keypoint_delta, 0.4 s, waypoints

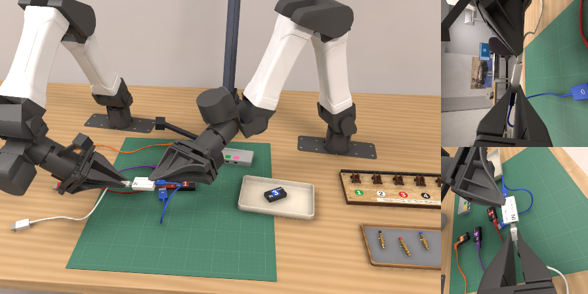R -202 525 588, 76 65 3, -18 25 -95, 10. L -133 520 591, -59 26 -76, 19 97 18, 11. Camera 610, 0 60 80, 100 0 0

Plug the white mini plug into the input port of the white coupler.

R500500499498503490501499509 L500500500499491498502510502
